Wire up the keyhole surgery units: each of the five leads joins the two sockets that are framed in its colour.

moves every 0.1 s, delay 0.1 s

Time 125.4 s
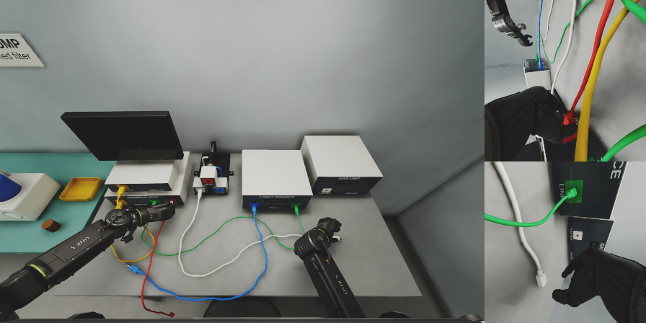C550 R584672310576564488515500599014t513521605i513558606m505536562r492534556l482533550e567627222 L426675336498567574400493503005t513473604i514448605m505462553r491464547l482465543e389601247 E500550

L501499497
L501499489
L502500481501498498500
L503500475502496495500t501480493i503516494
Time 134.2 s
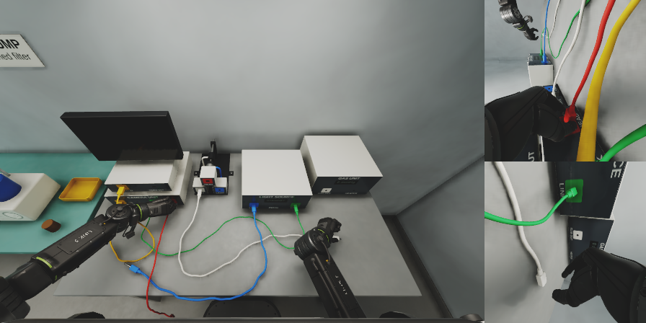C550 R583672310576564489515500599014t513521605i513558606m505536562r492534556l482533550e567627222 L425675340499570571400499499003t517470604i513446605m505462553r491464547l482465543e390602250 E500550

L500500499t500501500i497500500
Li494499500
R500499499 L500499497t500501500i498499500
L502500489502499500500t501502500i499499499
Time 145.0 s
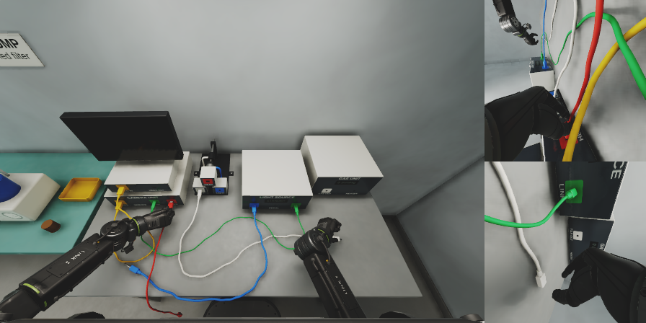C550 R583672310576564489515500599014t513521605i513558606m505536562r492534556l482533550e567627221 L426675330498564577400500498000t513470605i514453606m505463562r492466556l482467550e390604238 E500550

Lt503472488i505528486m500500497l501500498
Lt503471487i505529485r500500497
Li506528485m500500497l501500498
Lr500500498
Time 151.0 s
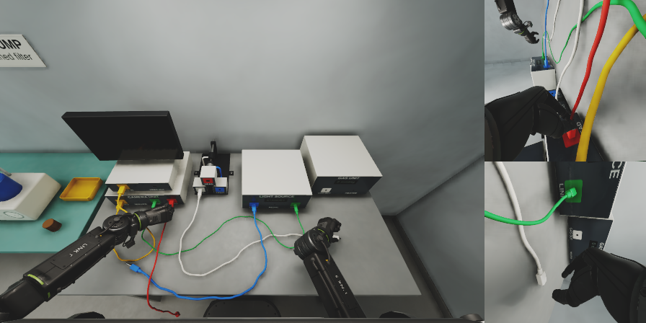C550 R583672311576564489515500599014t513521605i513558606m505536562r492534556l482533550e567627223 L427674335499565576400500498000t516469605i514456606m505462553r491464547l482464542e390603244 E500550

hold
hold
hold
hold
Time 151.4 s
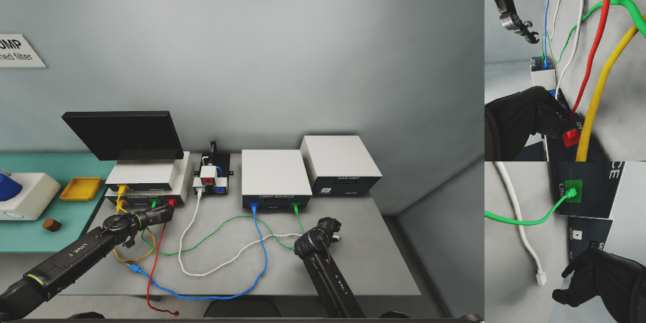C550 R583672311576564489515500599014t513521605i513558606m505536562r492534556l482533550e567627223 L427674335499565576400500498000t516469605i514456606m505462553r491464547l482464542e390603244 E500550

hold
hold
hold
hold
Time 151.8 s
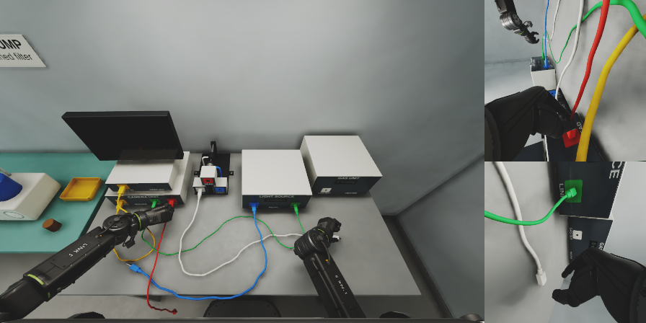C550 R583672311576564489515500599014t513521605i513558606m505536562r492534556l482533550e567627223 L427674335499565576400500498000t516469605i514456606m505462553r491464547l482464542e390603244 E500550

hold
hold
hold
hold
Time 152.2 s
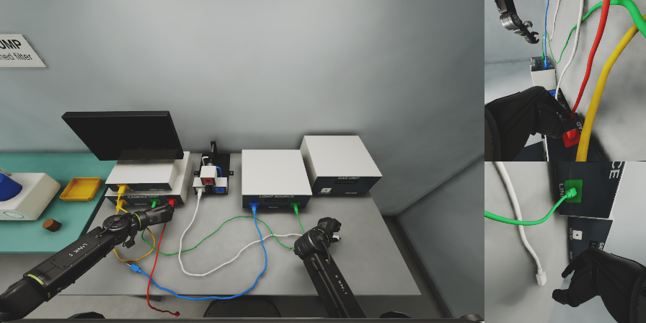C550 R583672311576564489515500599014t513521605i513558606m505536562r492534556l482533550e567627223 L427674335499565576400500498000t516469605i514456606m505462553r491464547l482464542e390603244 E500550

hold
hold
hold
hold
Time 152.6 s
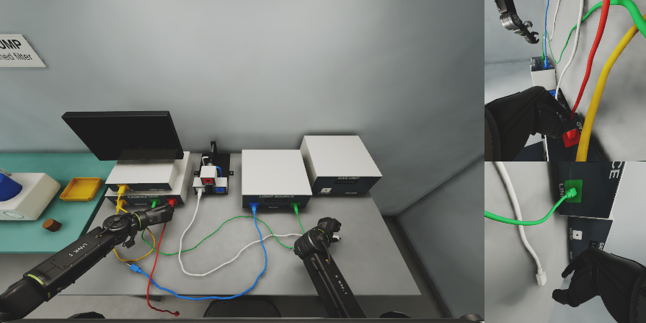C550 R583672311576564489515500599014t513521605i513558606m505536562r492534556l482533550e567627223 L427674335499565576400500498000t516469605i514456606m505462553r491464547l482464542e390603244 E500550

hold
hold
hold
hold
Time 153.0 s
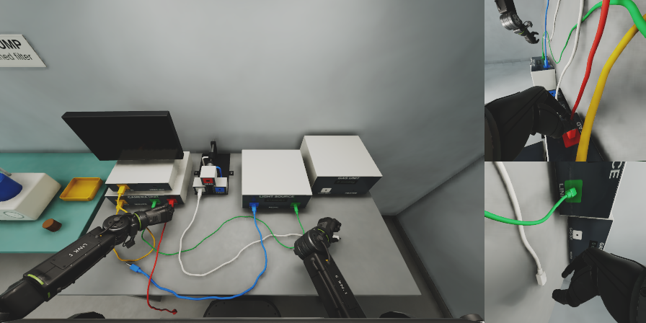C550 R583672311576564489515500599014t513521605i513558606m505536562r492534556l482533550e567627223 L427674335499565576400500498000t516469605i514456606m505462553r491464547l482464542e390603244 E500550

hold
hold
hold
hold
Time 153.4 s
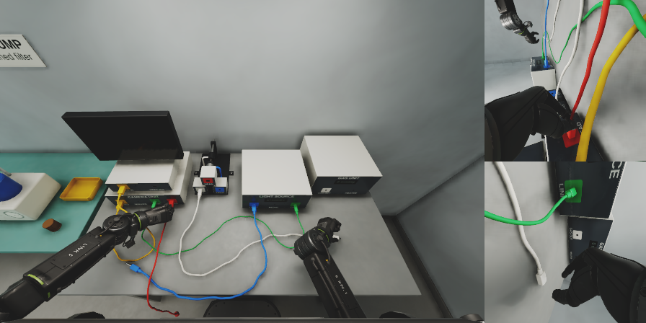C550 R583672311576564489515500599014t513521605i513558606m505536562r492534556l482533550e567627223 L427674335499565576400500498000t516469605i514456606m505462553r491464547l482464542e390603244 E500550

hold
R503509504 L499500508t502464479i507535476
R506518506 L499500503t501467482i506532480
R508524506 L500500500t501469484i506530482e502502493
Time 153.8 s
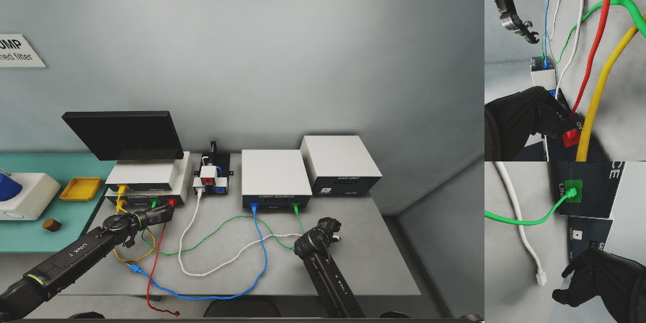C550 R583672311576564489515500599014t513521605i513558606m505536562r492534556l482533550e567627223 L427674334499565576400500498000t516469605i514456606m505462553r491464547l482464542e390603244 E500550

R507526505 L500500498t500471486i505529484
R505523502 L501500498t500472487i505528485
R502519501t500505500i500496500 Lt500473488i505527486
R501513500t500507500i500494500 L501499500t500482492i503518491m500500502r500500501l500501502
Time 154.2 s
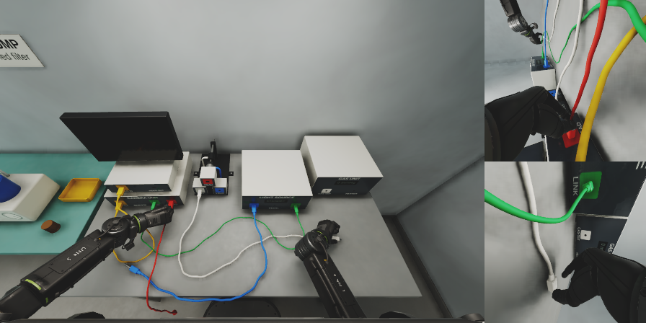C550 R586680311576564488515500599014t513521605i513558606m505536562r492534556l482533550e567627224 L427674332498564577400500498000t515469605i514455606m505462553r491464547l482464542e390604240 E500550

R501508499i500494500 L500499501t498500498i500499498m500501506r500501503l501503503
R501504499t500506500i501494500 L500498500t498512499i499485499r500503506l500501504
Rt500506500i501493500 L501498498t498514499i499483499m500500505r500502506l500501505
Rt501503499i501496499 L501498497t499513500i499485500m500499503
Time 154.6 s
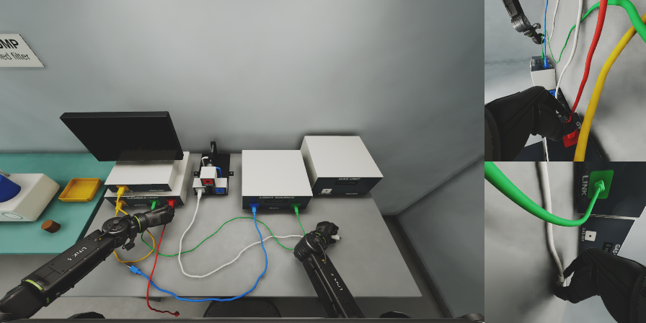C550 R586683311576564489515500599005t512526605i513552606m505536562r492534556l482533550e567628225 L427674332498564577400500498002t514472604i514451605m505463558r492465550l482467545e390604240 E500550

Rt501510496i502489496m500500499r500500499l500500499 Lt499506500i499494500m500500502r500500503l501501502
Rt502518493i503481492m500500497r500500497l501500498 Lt500501500i500499500m500501502l501500501
Rt503522491i505476489 L501499499i500501500
Rm500500497r500500497l501500498 Ll500500501
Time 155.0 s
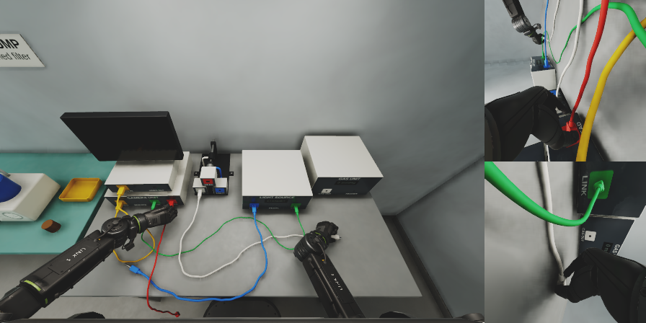C550 R586683311576564489515500599002t512529604i513551606m505537561r492534555l482533550e567628225 L427674332498564577400500498021t512484604i513437605m505463561r492466555l482467549e390603240 E500550

Rt503521491m500500497l500500498
Rr500500498l500500498
Rm500500497r500500498l500500498
hold
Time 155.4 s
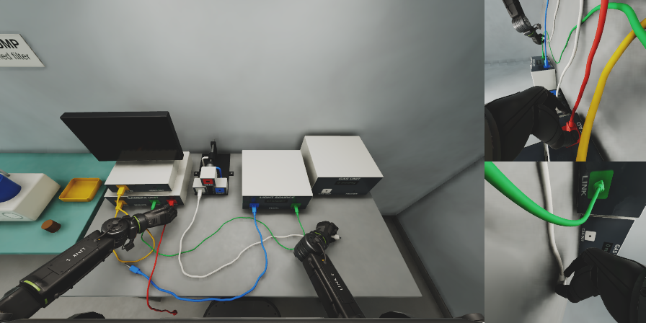C550 R586683311576564489515500599002t513530604i513551606m505537558r492533552l482533547e567628225 L427674332498564577400500498020t513483604i513438605m505464562r492466556l482467550e390603239 E500550

Rm500500498r500500498l500501498
Rm500500498r500500498
hold
Rm500500498r500501499l500501498
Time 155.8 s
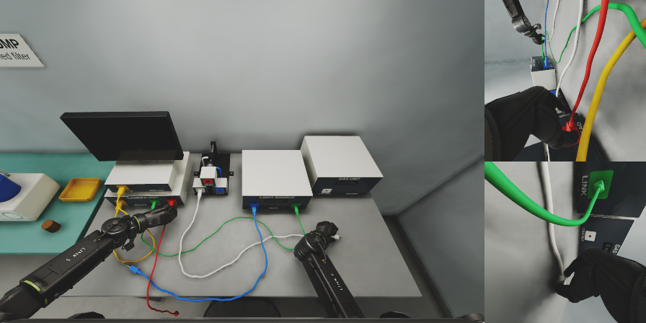C550 R586683311576564489515500599002t513530604i513551606m505537555r492533549l482534545e567628225 L427674332498564577400500498020t513483604i513438605m505464562r492466556l482467550e390603239 E500550

hold
hold
Ri505476489m500501499r500501499 Le503504497
Le509511491
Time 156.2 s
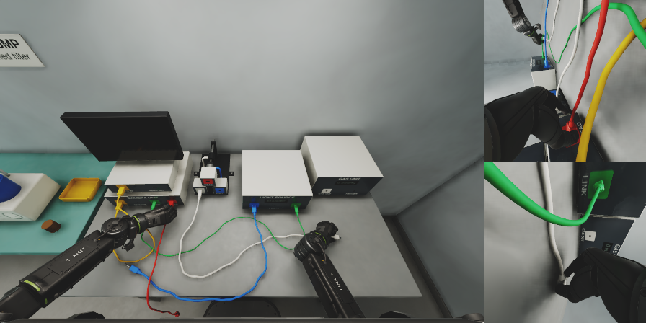C550 R586683311576564489515500599002t513530604i513551606m505537553r492534548l482535543e567628225 L427674332498564577400500498020t513483604i513438605m505464562r492466556l482467550e390603239 E500550

L502499499e517519485
Le525525482
Rt502521492r499501499 Le532529481
Le537530482
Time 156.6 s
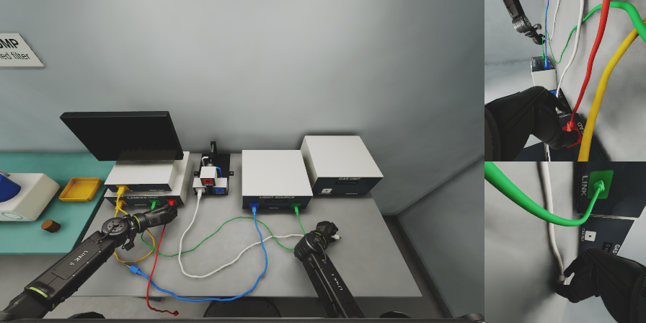C550 R586683311576564489515500599002t513530604i513551606m505538553r492535547l482535543e567628225 L427673332499564577400500498020t513483604i513438605m505464562r492466556l482467550e394608236 E500550

R501497499 L500496493e529522481
R501490501499499501500 L500490486e514508479
R501483502498495501500t502520492i504477490 L500479476e496493471
R501480503496490501500t501514495i503483494 L500470467
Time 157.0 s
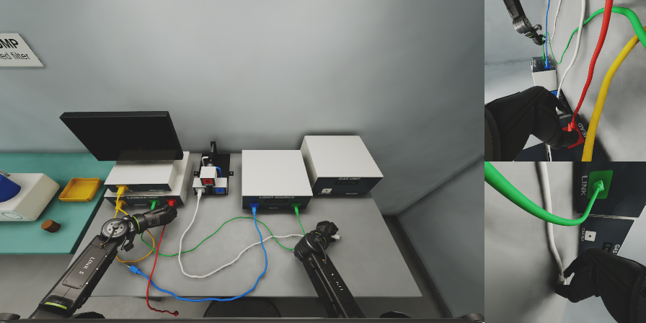C550 R586682311576564489515500599003t512529605i513551606m505538553r491536547l482535543e567627224 L427672330498564577400500498020t513483604i513438605m505464562r492466556l482467550e403615229 E500550

R502480503494485500500t501510497i502488496 L500464461498497500500
R502480503493481500500 L501461458494493500500
R502482504492479500500 L502467460490489499500e477466464
R502484506492477500500 L502476462488486498500
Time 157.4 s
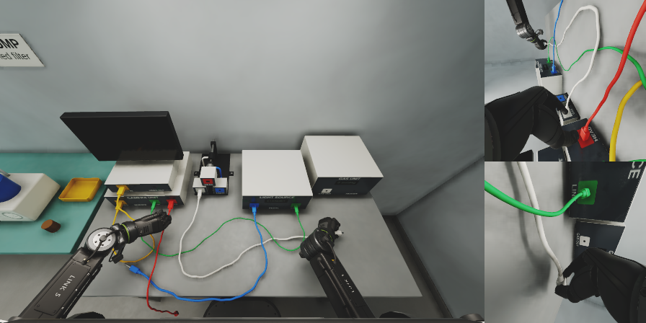C550 R586676313577564496501506600003t512528605i514551606m505538553r491536547l482535543e573626222 L427662319495566575400499495020t513483604i513438605m505464562r492466556l482467550e397608218 E500550

R503488508492477499500 L501486466486483497500
R503490510492477498500 L499493468485482496500
R504493511492477498500t502511497 L498497471485481496500
R504494511492477498500 L497500472485481495500
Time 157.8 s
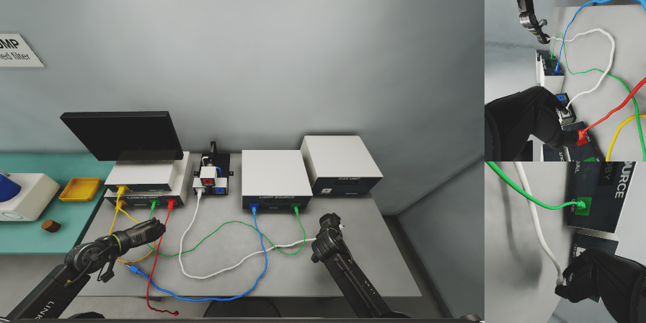C550 R587672316577563510476515596004t512528605i514551606m505538553r491536547l482535543e584622222 L427657307486576563403500478020t513483604i513438605m505464562r492466556l482467550e395601208 E500550

R504496511492477497500t502514495i502485494 L496502474485481494500
R504497511493477497500t502516494i502483493 L496503475485481493500
R503498512493477496500t502514496i502486495 L496503476485481493500
R503499512493478496500t502516495i503484494 L496503477485481492500e517503484
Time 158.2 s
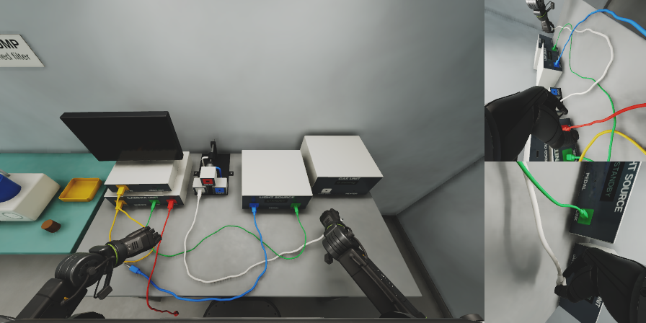C550 R588670320575562524453524585003t513528605i513550606m505538553r491536547l482535543e595616225 L425657298479587545409501458020t513483604i513438605m505464562r492466556l482467550e401602199 E500550

R503501511493478495500t502518493i503482492 L496503477486481492500
R504501511493477495500t502521492i504480491 L496503478487481491500
R504501511494477494500t502523491i504478490 L496504478487482490500
R504501511494477494500i504477490 L496504479488482489500
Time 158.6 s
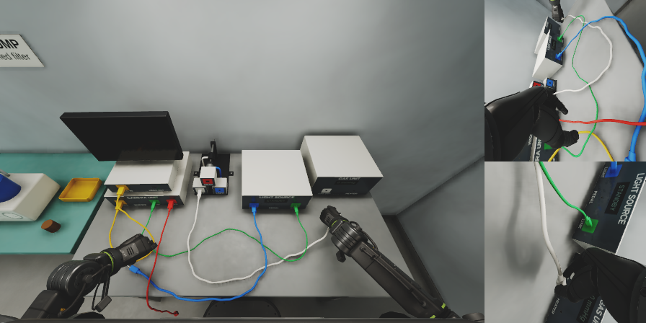C550 R588670324570560537435534568003t513528605i513550605m505538553r491536547l482535543e604610231 L424658290480594526421500439020t513483604i513438605m505464562r492466556l482467550e407603194 E500550

R504502512495477494500 L495504479488482489500
R504502512495477494500t503522491 L495503479489481488500
R504502512496477493500 L495503478490481488500e520501486
R504503512496477493500 L495503478490481487500
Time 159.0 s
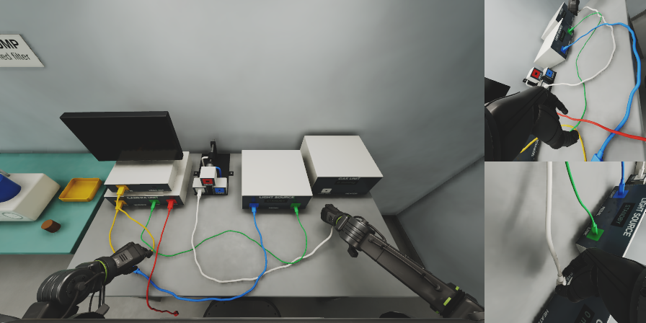C550 R589671329563558552423543547003t512529605i515550606m505538553r491536547l482535543e611603238 L422660283489599510435500424020t513483604i513438605m505464562r492466556l482467550e412603190 E500550

R504503513497477493500 L494504478491482487500
R504504514497478493500t503521492i502478490 L494504478492482486500
R504505514498479493500t504522491i503477489 L493504478493481486500
R503506514498480493500 L494505477493481485500
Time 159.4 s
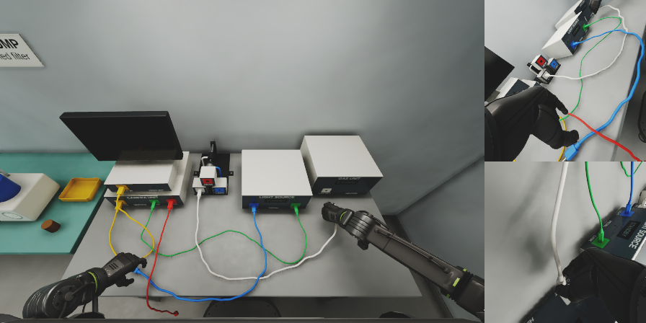C550 R590672334553555564417551524003t512529605i515550606m505538553r491536547l482535543e615597245 L421661275503600499452501412020t513483604i513438605m505464562r492466556l482467550e418603185 E500550

R503506513499482493500i504477489 L494505476494481485500
R502507512499484494500 L494505475495482485500
R502508511500488496500t502522491i504478490 L493505475496482485500
R501509511500492497500t501515495i503484494 L493505474496482484500
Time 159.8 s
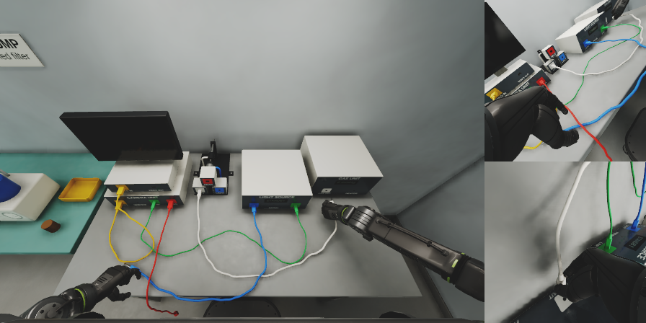C550 R590674338543553574418557506003t514528605i513550606m505538552r491536547l482535543e616593252 L420662268520598495472501404020t513483604i513438605m505464562r492466556l482467550e423601181 E500550

R500507509t500510497i501489496 L492506474497481484500e511488487
R499504506 L492507473498481484500e510487487
L491508472499481484500
R499500500 L490510471500481484500
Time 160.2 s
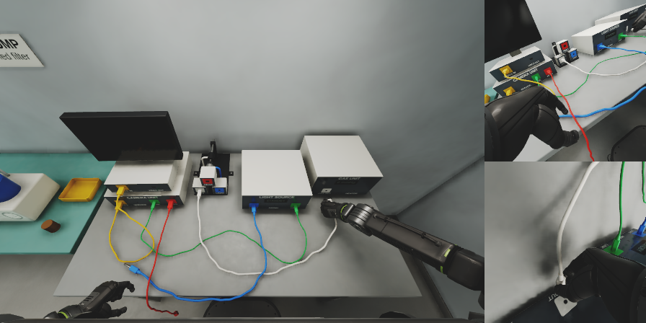C550 R591677342539551577420559501004t514528605i513551606m505538552r491536547l482535543e615593256 L418664260538592497493500400020t513483604i513438605m505464562r492466556l482467550e428597176 E500550

L489513472501482484500
L487517474502483485500
L485521481502485487500
L484523488502487489500
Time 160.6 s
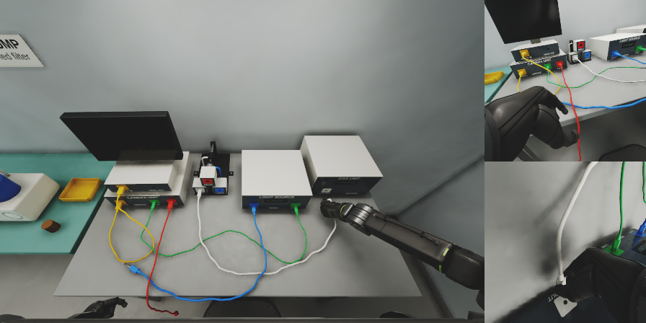C550 R591677342539551577420559501004t514528605i513551606m505538552r491536547l482535543e614594257 L416668251554584508513500401020t513483604i513438605m505464562r492466556l482467550e433597174 E500550

R499500500500499500500 L484524494501490492500
L485523497501493495500
L488517499
L493510500500498499500
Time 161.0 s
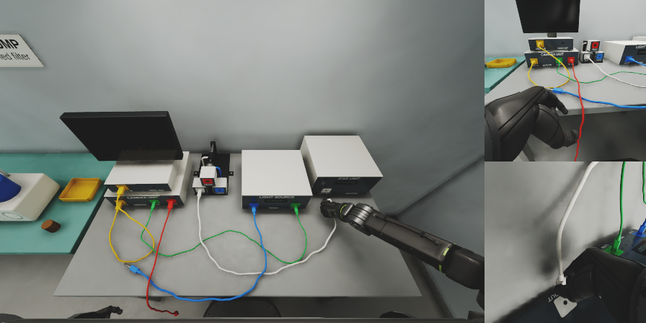C550 R590677342538551577420559500004t514528605i513551606m505538552r491536547l482535543e615593257 L411675248561577517526500403020t513483604i513438605m505464562r492466556l482467550e433601178 E500550

hold
hold
Rt499511497i502488496
hold
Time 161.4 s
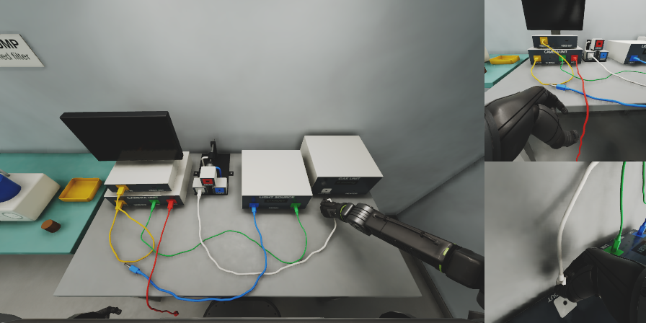C550 R590677342538551577420559500004t514528605i513551606m505538552r491536547l482535543e615593257 L409678248562577518528500404020t513483604i513438605m505464562r492466556l482467550e433603179 E500550

hold
hold
R499499500
L499500500
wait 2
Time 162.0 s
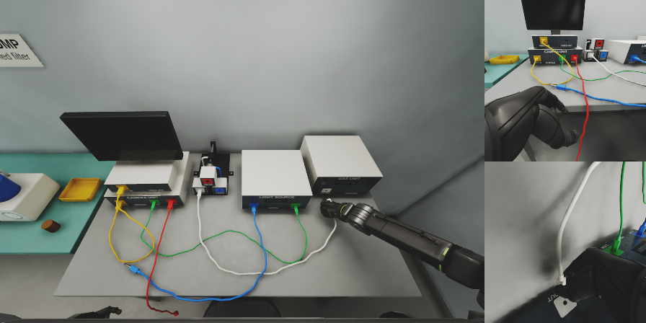C550 R590677342538551577420559500004t513528605i513551606m505538552r491536547l482535543e615593257 L409678248562577518528500404020t513483604i513438605m505464562r492466556l482467550e433603179 E500550

hold
R499497505499498498500
R499494510498496497500
R499493513498495496500
R500493513498495497500
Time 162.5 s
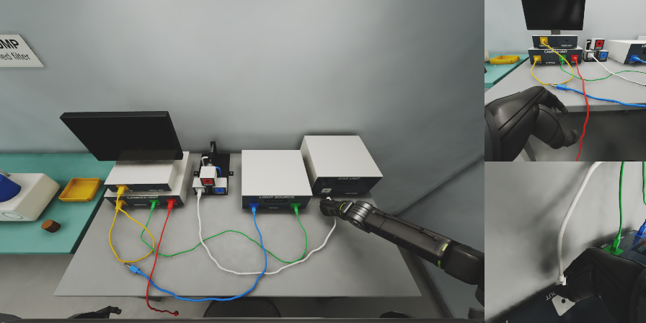C550 R590676344537552577421561497004t513528605i513551606m505538552r491536547l482535543e615593258 L409678248562577518528500404020t513483604i513438605m505464562r492466556l482467550e432603180 E500550

R499495511
R499497509
R499498508
R500499507
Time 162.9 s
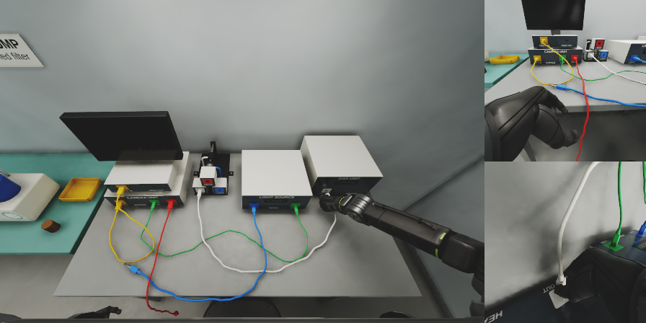C550 R590674347535552578422562494004t513528605i513551606m505538552r491536547l482535543e614591262 L409678248562577518528500404020t513483604i513438605m505464562r492466556l482467550e432603179 E500550

R500499506
R500500505
R500500505t498511497
R499500505t499512496i503486495
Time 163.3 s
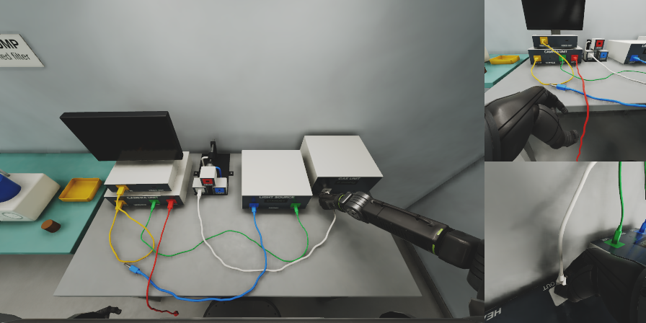C550 R590674349535552578422563494004t513528605i513551606m505538552r491536547l482535543e613591264 L409678248562577518528500404020t513483604i513438605m505464562r492466556l482467550e432603180 E500550

R499499504t499514495i503484494
Rt499516494i502482493
Rt499518493i502480492
Rt500520492i504478490
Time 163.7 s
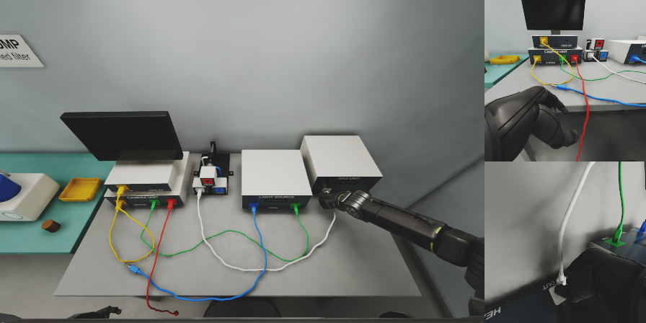C550 R590674350535552578422563494003t513528605i513550606m505538552r491536547l482535543e613591265 L409678248562577518528500404020t513483604i513438605m505464562r492466556l482467550e432603180 E500550

Rt500522491i503476489
hold
Rt501522491
R499500502t503524490i503474487
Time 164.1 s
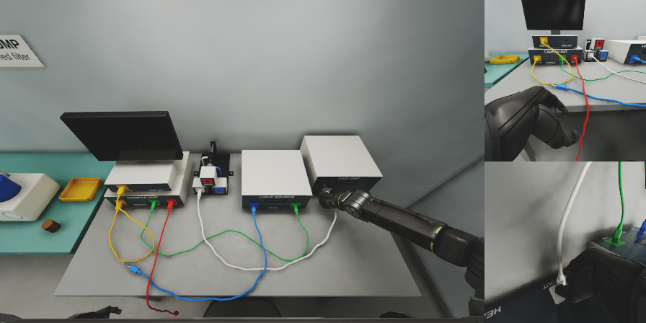C550 R590674351535552578422563494002t512529604i515550606m505538552r491536547l482535543e613591265 L409678248562577518528500404020t513483604i513438605m505464562r492466556l482467550e432603180 E500550

R499500504t504531484i504468481
R500499505t504532484i505468481
R500498507
R501497509
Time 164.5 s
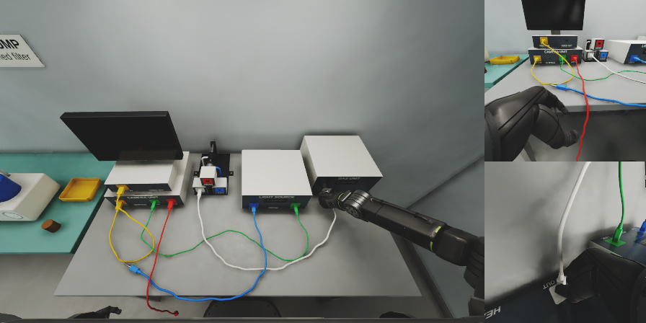C550 R590674351535552578422563494002t513529604i514550606m505538552r491536547l482535543e613591266 L409678249562577518528500404020t513483604i513438605m505464562r492466556l482467550e432603180 E500550

R501497511
R501497512
R501497512
R501497512
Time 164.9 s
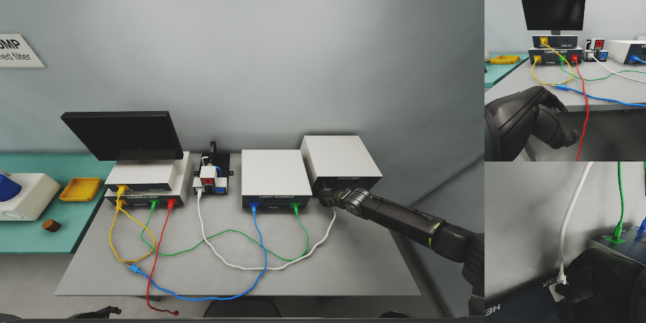C550 R590674352535552577422562493002t513530604i514551606m505538552r491536547l482535543e613590268 L409678249562577518528500404020t513483604i513438605m505464562r492466556l482467550e433603180 E500550

R502498512t504531483
R501498513
R501499513
hold
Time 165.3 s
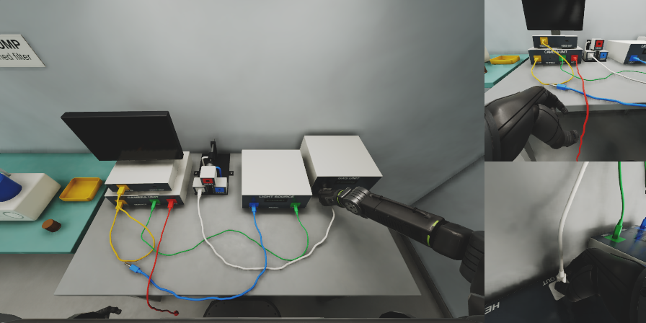C550 R590674354535553577422562493000t516533603i514553606m505538552r491536547l482535543e612590269 L409678249562577518528500404020t513483604i513438605m505464562r492466556l482467550e432603181 E500550

R500500511 L500501502
hold
hold
hold
R500500506 L500511502500499500500
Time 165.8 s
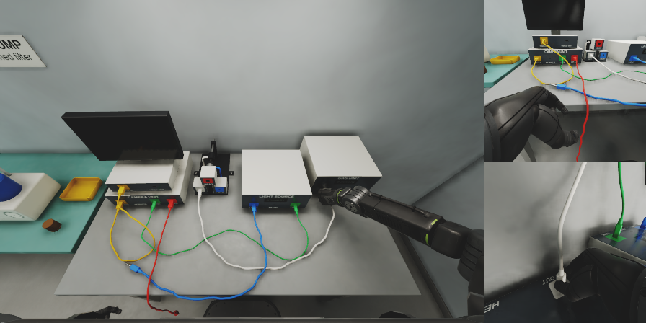C550 R590674355535553577422563493000t517533603i514553606m505538552r491536547l482535543e612590270 L409678249562577518528500404020t513483604i513438605m505464562r492466556l482467550e433603181 E500550

R500500501 L500522502500498500500
R500500498 L501534501500496500500
R500500497 L501542501499494500500
R499499497 L501547499499492500500
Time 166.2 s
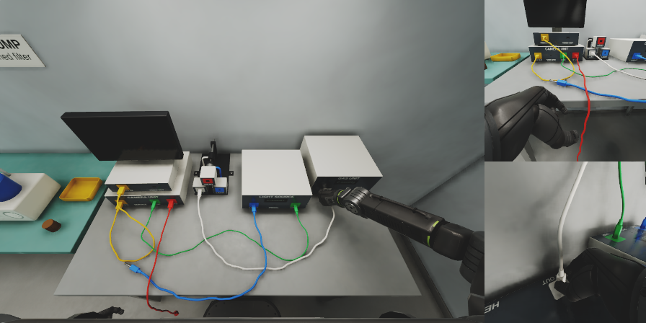C550 R590674353535552578422563493000t517533603i514553606m505538552r491536547l482535543e612590268 L409683249562576519529501404020t513483604i513438605m505464562r492466556l482467550e433606183 E500550

R499499498t501522489i505472487 L501549499499491500500
R499499499t500508497i501490497 L501549498500491500500e507525532
R499499500t501500500i500501500 L502548499500492501500e504525536
R499498500t501499500i501501500 L503548502500494501500e499524540
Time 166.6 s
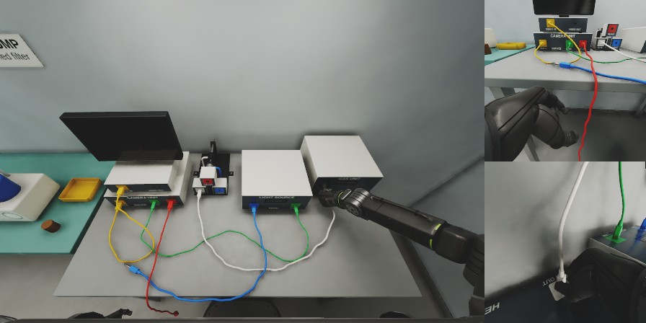C550 R590674352535552578422563493001t516532603i513553606m505538552r491536547l482535543e613590266 L409699248560576525538500408020t513483604i513438605m505464562r492466556l482467550e434614191 E500550

R498497497t500499500i500501500 L505547505
R496494491t500498500i500501500 L507544507499498500500
R493490484t496502500i500491498m500499510r500498509l501498507 L507540508
R488482475500501501500t497510497i502482495m500499508r500498507l501498506 L507534507
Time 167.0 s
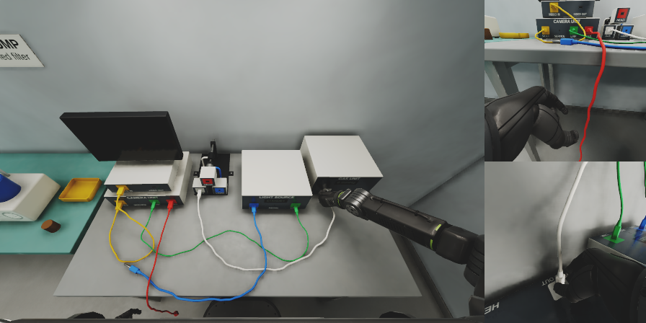C550 R590673351535552578422563494005t516530604i513556606m505538552r491536547l482535543e613590265 L411714249558576529543501410020t513483604i513438605m505464562r492466556l482467550e432622205 E500550

R485475468500503502500t499518493i504476491m500500503r500500502l500499502 L506526506
R484470465500507506500t501514495i503485494m500500497r500500498l500500498 L504516504
R485469466501512510500t501512495i502488494r500500498
R489471469502515514500t499495502i498504502m500500504r500500504l500500503
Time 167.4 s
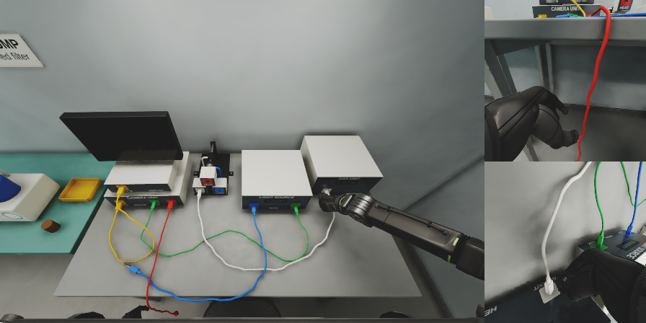C550 R586667342536553576421561496000t513536602i515543603m505537558r491534552l482533547e618587258 L413723252558576529544501410020t513483604i513438605m505464562r492466556l482467550e423625222 E500550

R493474471502517515500t500498502i499502502
R498478472503517515500t500500502i500500502
R501481473503518515500i500497500r500500501
R504483474504518515500t500505499i501494498
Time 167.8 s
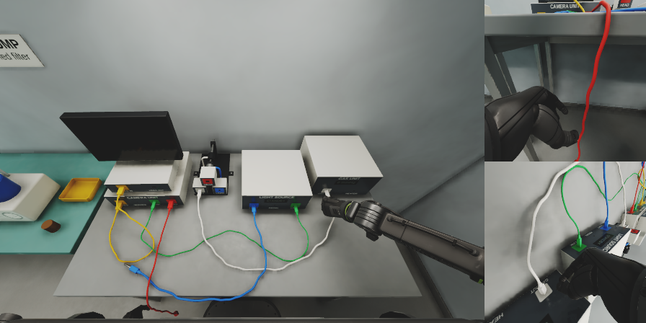C550 R583658332541558571413548511000t513534604i514546606m505537562r491534555l482533549e622583249 L413724252558576528544500410020t513483604i513438605m505464562r492466556l482467550e422625225 E500550

R505484474505518515500t502518492i504481491m500500498r500500498l501500499
R506485474506517515500t502522490i504479490m500500497l501500498
R507486473506517514500t501512495i502488495r500500497
R508486473507517514500t501502499i501497499m500500497l501500498
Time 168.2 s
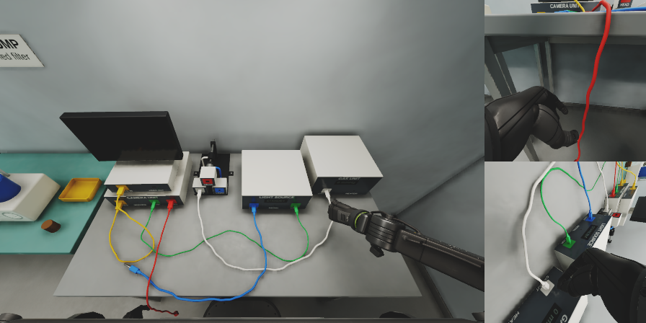C550 R585653324545562565410532531000t512536604i514543605m505537560r491534554l482533549e625578240 L413724252558577528544500410020t513483604i513438605m505464562r492466556l482467550e422624225 E500550

R508486472507517513500r500500498l500500498
R508486472508516512500i501497499m500500497r500500498l500500498e505478482
R508486472508515511500r500501498l500501499
R507487473508514510500m500500499
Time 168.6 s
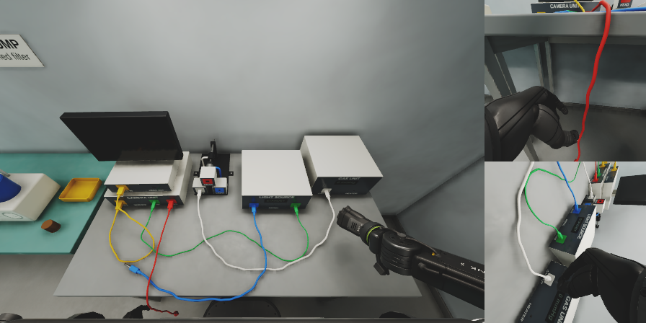C550 R588649315547564561414516549000t512535604i514544605m505537557r491534551l482533546e627571233 L413724252558576528544500410020t513483604i513438605m505464562r492466556l482467550e422625225 E500550

R507487474507512509500m500500501
R508488475505509506500t501503498e490506448
R509489477503507504500e482517435
R508492484502504501500e482517446
